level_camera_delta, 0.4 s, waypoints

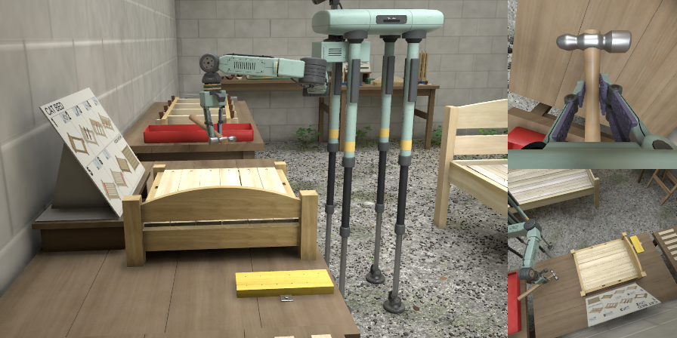R -143 334 1754, 4 100 -7, -88 1 -47, 22. Base. Camera 489, 0 26 96, 100 1 0

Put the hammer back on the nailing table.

R489521514505449506478 B500500500
